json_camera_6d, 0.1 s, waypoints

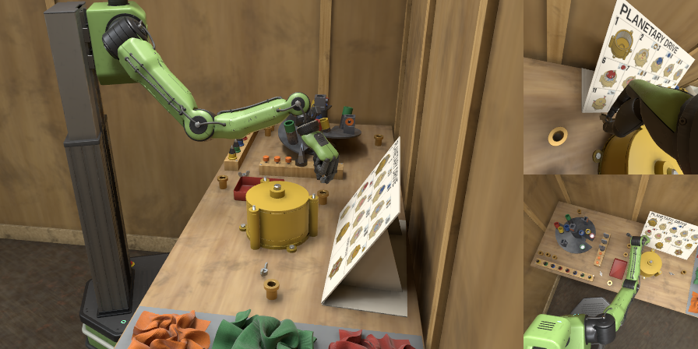R 179 8 1467, -4 88 48, 69 38 -62, 4, tips 15 34 124, 15 61 125, 7 45 63, -11 44 56. Base. Camera 782, -2 -90 -44
{"arm": {"position": [0.179, 0.008, 1.467], "rotation": [0.725, -0.302, 0.619, 0.687, 0.375, -0.622], "gripper": 0.004, "thumb": [0.015, 0.034, 0.124], "index": [0.015, 0.061, 0.125], "middle": [0.007, 0.045, 0.063], "ring": [-0.011, 0.044, 0.056]}, "base": [0.000, 0.000, 0.000]}

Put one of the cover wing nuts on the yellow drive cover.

{"arm": {"position": [0.168, 0.006, 1.442], "rotation": [0.784, -0.273, 0.557, 0.619, 0.398, -0.677], "gripper": 0.000, "thumb": [0.016, 0.047, 0.121], "index": [0.017, 0.050, 0.122], "middle": [0.007, 0.045, 0.063], "ring": [-0.010, 0.043, 0.056]}, "base": [0.000, 0.000, 0.000]}
